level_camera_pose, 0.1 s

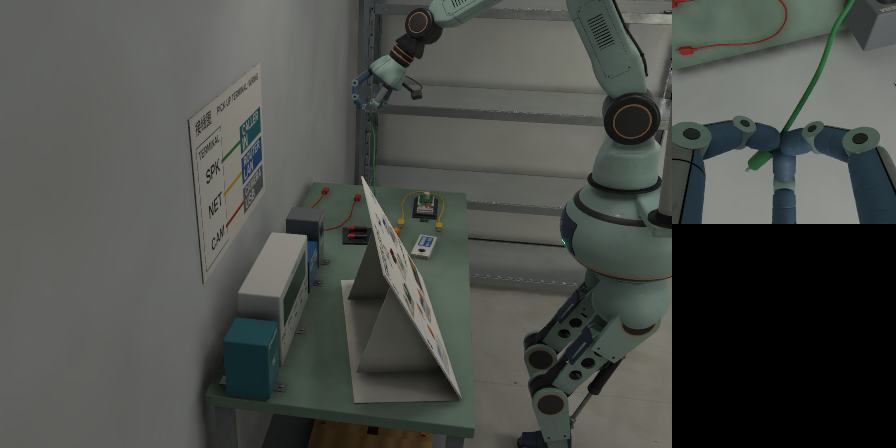R 71 471 1625, -58 82 0, -62 -44 -65, 2, tips 0 -12 133, 3 3 133, -9 5 132. Base. Camera 797, 1 44 90, 100 -1 0
R518618656442582500438456435002t500500500i500500500m500500500 B500500500

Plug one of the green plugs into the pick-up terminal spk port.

R518617656442581500439456434000t500503498i495496496m503498498
